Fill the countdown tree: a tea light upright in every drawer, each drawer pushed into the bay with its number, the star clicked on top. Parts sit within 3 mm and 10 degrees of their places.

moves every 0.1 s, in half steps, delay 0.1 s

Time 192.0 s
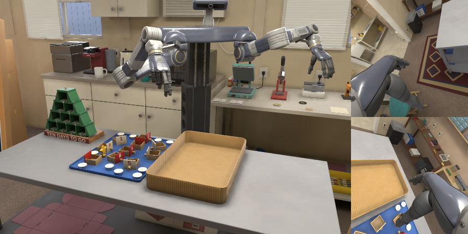C519 R483575555500600500532500405096t515488623i523606624m506606625r490540567l478538561e433575620 L679575645500600500468500595096t515512623i521394624m504394625r487393622l472396602e616530624

R484488486496504501500e500500500
R472480480493508504500e501502498
R459472476491512504500e503500495
R445464471489516505500e503500495
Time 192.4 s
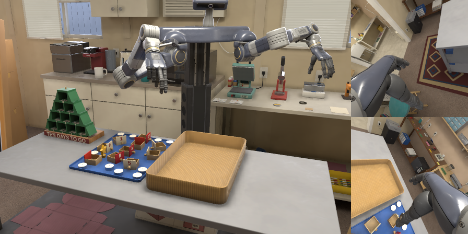C519 R476570551498600495526496404096t515488623i523606624m506606625r490540566l479539560e434575619 L679575645500600500468500595096t515512623i521394624m504394625r487393622l472396602e616530624

R432458470487518505500e504498493
R420452471485522506500e506498490
R407448477487526505500e507498488
R397448483488528503500e507496488
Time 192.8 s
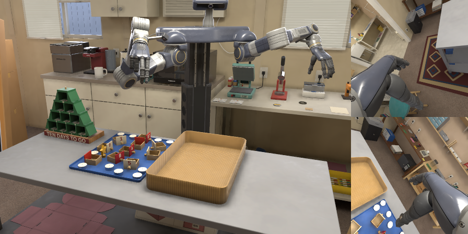C519 R461560546494599486513487402096t515488623i523606624m506606625r490540566l479539560e435574617 L679575645500600500468500595096t515512623i521394624m504394625r487393622l472396602e616530624

R388454492490530503500e509498487
R381462504494532502500e511496485
R376470516499534498500e511496485
R371478527501534496500e509492485
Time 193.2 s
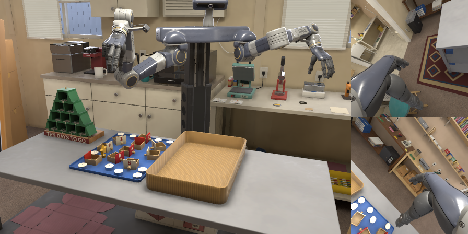C519 R435550546490598483489482402096t515488623i523606624m506606625r490540566l479539560e437573614 L679575645500600500468500595096t515512623i521394624m504394625r487393622l472396602e616530624

R365482543499534496500e504488491 L501502498
R357482564498534499500e497482497
R353480586498534501500e492478502
R353484604499534502500e484472510
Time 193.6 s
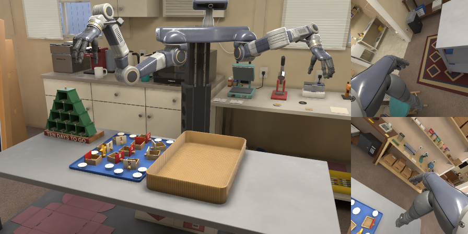C519 R399545561489598485461482410096t515488623i523606624m506606625r490540566l479539560e438569611 L679575645500600500468500595096t515512623i521394624m504394625r487393622l472396602e616530624

R361492617499532502500e483470513
R373506624502528501500e483466513
R392520625508524498500e484470517
R412532622509520496500e482470519
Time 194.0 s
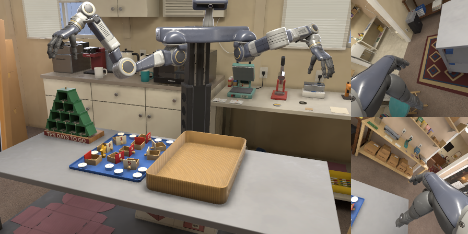C519 R374546584488598487445483419096t515488623i523606624m506606625r490540566l479539560e435564613 L679575645500600500468500595096t515512623i521394624m504394625r487393622l472396602e616530624

R427542616511514493500e484468519
R443548608512510491500e486462516
R459550595512504491500e486464516
R472550584512498491500e487466520 Le502498501
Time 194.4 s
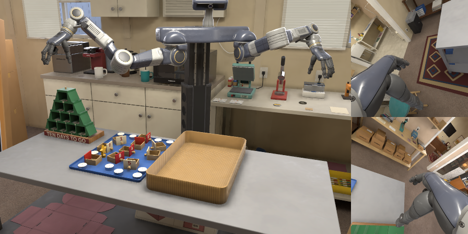C519 R359555610494600496436493423096t515488623i523606624m506606625r490540566l479539560e432556617 L679575645500600500468500595096t515512623i521394624m504394625r487393622l472396602e616530624

R481548571512494491500e490468519
R488546559512490491500e489468521
R496542547511488493500e489470520
R499536537509486494500e492472519
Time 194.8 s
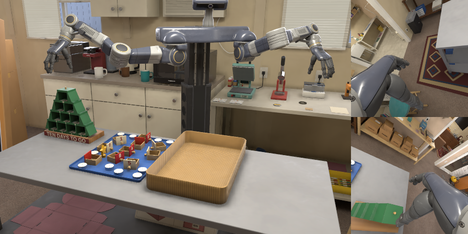C519 R355566625502600504441504419096t515488623i523606624m506606625r490540566l479539560e429549620 L679575645500600500468500595096t515512623i521394624m504394625r487393622l472396602e616530624

R501530529507486494500e494476518
R504526522507484496500e496478516
R503520518506484498500e496478516
R504516514506486498500e494482516
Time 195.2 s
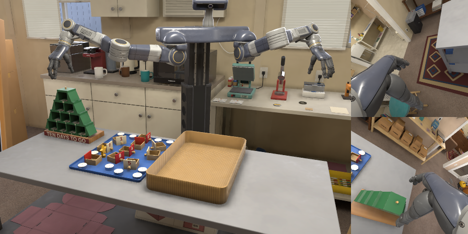C519 R355573632506599510453511412096t515488623i523606624m506606625r490540566l479539560e428542624 L679575645500600500468500595096t515512623i521394624m504394625r487393622l472396602e616530624

R504512509504488499500e495486514
R503508505502492499500e497488511
R503506503502494499500e495492512
R502504499502496499500e496496509
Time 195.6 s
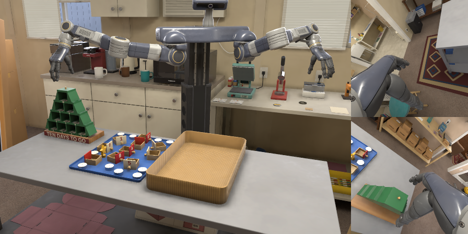C519 R355575634506599512459513410096t515488623i523606624m506606625r490540566l479539560e428540625 L679575645500600500468500595096t515512623i521394624m504394625r487393622l472396602e616530624

Re498496507
hold
hold
R504500499
Rt500502501i500497501m500498500
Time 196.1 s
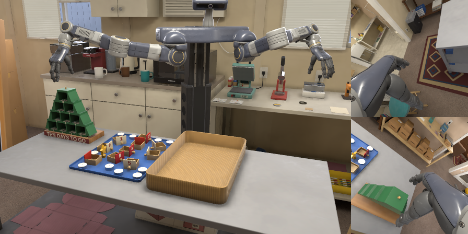C519 R355576634506599513460514409096t515488623i523606624m506606625r490540566l479539560e428539626 L679575645500600500468500595096t515512623i521394624m504394625r487393622l472396602e616530624

R505516497t500510501i500492501m500490500
R507540496500498500500t500511501m500488500
R505556497t500507500i501495500m500495500
R505560497i501498500
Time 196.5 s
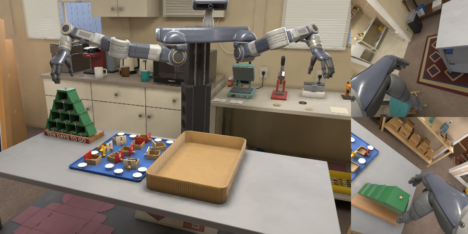C519 R356580634506599513461514409087t515496624i523598626m506598625r490540566l479539560e428542624 L679575645500600500468500595096t515512623i521394624m504394625r487393622l472396602e616530624

R505554497t500507501i500496501m500496500r500501499l500500499
R503546497t500501500i500497500m500497500r500501500
R502536499
R504528499
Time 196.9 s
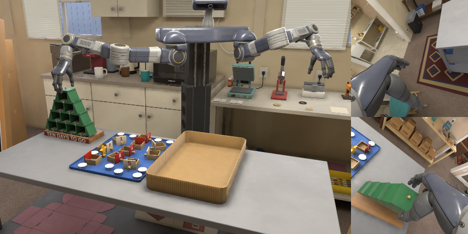C519 R356593634506599513461514409077t515501625i524594626m506594625r490540566l479539559e429550622 L679575645500600500468500595096t515512623i521394624m504394625r487393622l472396602e616530624

R504516499
Rl500500501
R501500498
hold
hold
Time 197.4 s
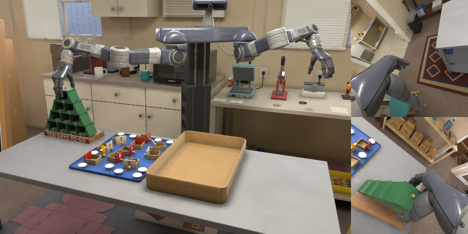C519 R356596634506599513461514409079t515500624i524594625m506594625r490541566l479539560e429551622 L679575645500600500468500595096t515512623i521394624m504394625r487393622l472396602e616530624

hold
hold
R503500497
hold
R503500497
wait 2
Rt500507500i500495500m500495500
hold
Rt500506500i500495500m500495500
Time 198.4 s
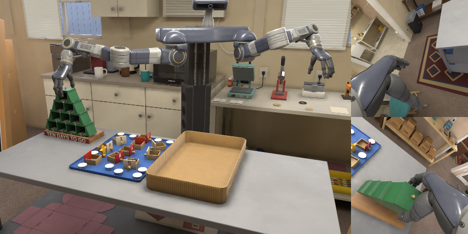C519 R356596634506599513461514409074t515503624i524591625m506592625r490541566l478539560e429551621 L679575645500600500468500595096t515512623i521394624m504394625r487393622l472396602e616530624

Rt500506500i500495500m500495500
Rt500506500i500495500m500495500
Ri500495500m500495500
Rt499500500i500495500m500495500
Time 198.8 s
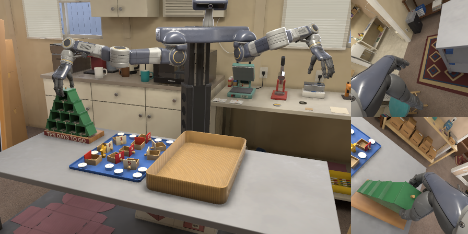C519 R356596634506599513461514409061t515509624i524585625m506585625r490541566l478539560e429551621 L679575645500600500468500595096t515512623i521394624m504394625r487393622l472396602e616530624

Ri500495500m500495500
Ri500495500m500495500
Ri500495500m500495500
Ri500495500m500495500
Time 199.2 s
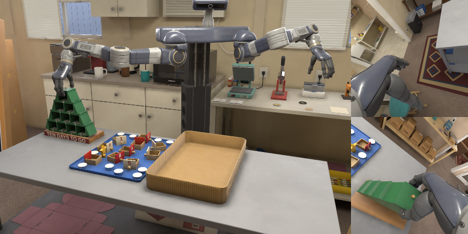C519 R356596634506599513461514409056t515508624i524579625m506579625r490541566l478539560e429551621 L679575645500600500468500595096t515512623i521394624m504394625r487393622l472396602e616530624

Ri500495500m500495500
Ri500501500m500495500
Rt500501500i500501500m500495500
Rm500495500
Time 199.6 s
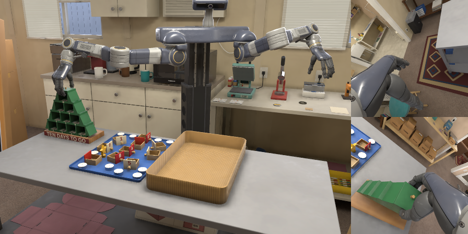C519 R356596634506599513461514409052t515508624i524577626m506573625r490541566l478539560e429551621 L679575645500600500468500595096t515512623i521394624m504394625r487393622l472396602e616530624

Rm500495500
Rm500498500
Rt501512499i499495499m500496498r500500499l500500499
Rt502526497i499488498m500490496r500500497l501500497
Rt503538492i498482497m500485494
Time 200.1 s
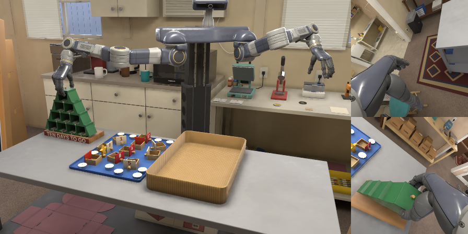C519 R356596634506599513461514409047t515510624i523576625m506569625r490541566l478539559e429551621 L679575645500600500468500595096t515512623i521394624m504394625r487393622l472396602e616530624

Rt503537492i499484497r500500497l501501497
Rt503538490i499482496m499484494r500500497l501501497
Rm499485495
Rr500500497l500500498
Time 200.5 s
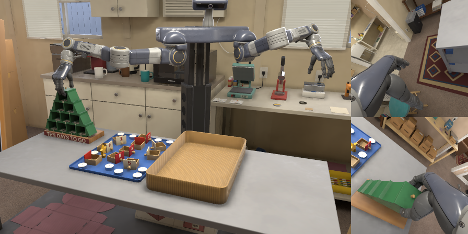C519 R356596634506599514461515409043t515512624i524574625m506567624r490541562l479540556e429551621 L679575645500600500468500595096t515512623i521394624m504394625r487393622l472396602e616530624

Rt502538490i498484497r500500497l500500498
hold
R503496497r500501497l500501498
R503490497501500502500e497488503
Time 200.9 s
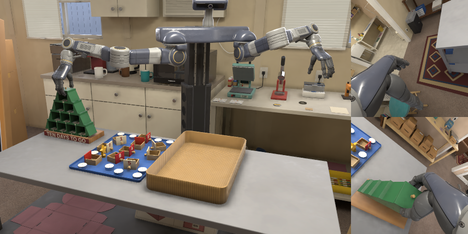C519 R356596634506599514461515409043t515512624i524573625m506566624r490540559l479540553e429551621 L679575645500600500468500595096t515512623i521394624m504394625r487393622l472396602e616530624

R501486498502500499500
R501480498504500499500m500486495r500501499l500501499
R503474497504500501500
R505472497504500499500
